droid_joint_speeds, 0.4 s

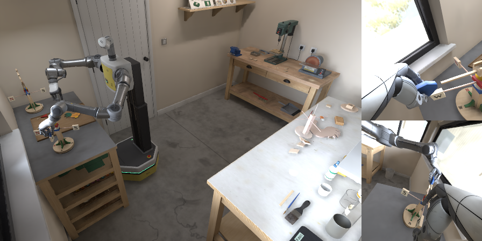R joints 77 49 -61 122 79 -58 30, 562 28 1186, -6 11 -99, 46 89 7, 42, tips 12 11 130, 16 90 131, 7 47 80, -11 44 71. L joints 51 60 -35 97 67 -68 30, 740 327 1128, -1 -15 -99, -97 22 -2, 7, tips 17 -40 135, 25 -64 135, 7 -62 135, -11 -47 60. Torso joints 822. Base. Camera 797 1778 2081, -53 -61 -59, -76 65 0

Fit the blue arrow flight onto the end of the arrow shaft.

[0.00, 0.00, 0.00, -0.01, 0.00, 0.00, -0.01, 0.60, 0.000, 0.000, 0.000, 0.000, 0.000, 0.000, 0.000, 0.000, 0.000, 0.000, 0.000, 0.000, 0.00, -0.01, -0.01, 0.00, -0.02, 0.01, 0.01, 1.00, 0.000, 0.000, 0.000, 0.000, 0.000, 0.000, 0.000, 0.000, 0.000, 0.000, 0.000, 0.000, 0.000, 0.000, 0.000, 0.000]
